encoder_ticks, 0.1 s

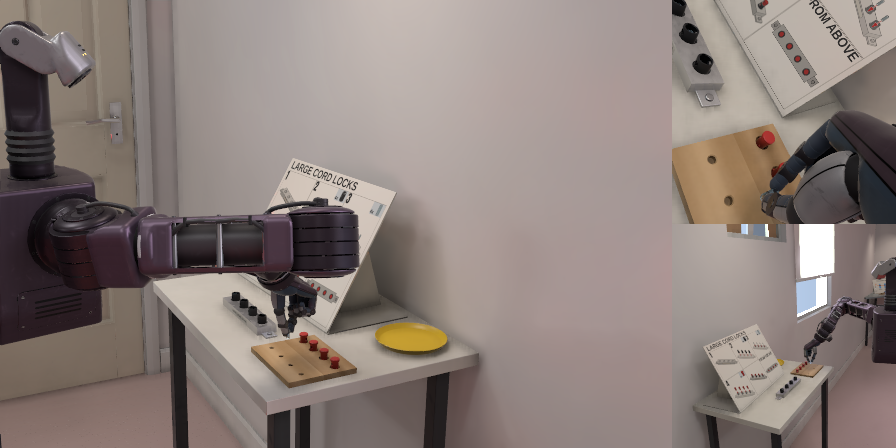R joints 102 53 -114 135 47 -61 76, 429 -106 66, 0 0 -100, 94 34 0, 0, tips 12 31 104, 13 47 105, 5 37 60, -8 34 53, -18 33 48. Torso joints 576. Base. Camera -300 -1129 583, 61 75 -25, 78 -63 2
3203,2648,747,3580,2584,1359,2912,0,12,31,104,13,47,105,5,37,60,-8,34,53,-18,33,48,576,0,0,2048

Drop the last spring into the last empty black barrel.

3174,2513,791,3517,2592,1318,2976,0,13,33,104,14,45,105,5,37,60,-8,34,54,-17,33,48,576,0,0,2048
